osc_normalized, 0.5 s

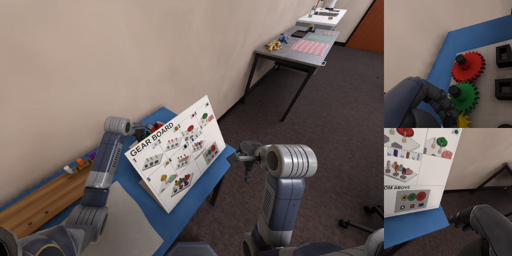R 386 -182 1010, 0 0 -100, 100 0 0, 96, tips 15 -12 123, 21 106 124, 4 106 125, -13 107 122, -28 104 102. L 592 260 903, 0 1 -100, -100 -8 0, 8, tips 15 -35 124, 24 -55 124, 7 -60 124, -10 -43 56, -22 -42 51. Base. Head 0 46. Camera 111 0 1478, 70 0 -72, 0 -100 0

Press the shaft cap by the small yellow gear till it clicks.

[0.002, 0.001, -0.001, 0.000, 0.000, 0.000, -1.00, 0.000, 0.000, 0.000, 0.000, 0.000, 0.000, 0.000, 0.000, 0.000, 0.000, 0.000, 0.000, 0.000, 0.000, 0.000, 0.002, 0.001, 0.063, 0.000, 0.000, 0.000, 1.00, -0.017, 0.061, 0.036, 0.005, -0.032, 0.013, 0.002, -0.027, 0.019, 0.000, 0.000, 0.000, 0.000, 0.000, 0.000, 0.000, 0.000, 0.000, 0.000, 0.000]
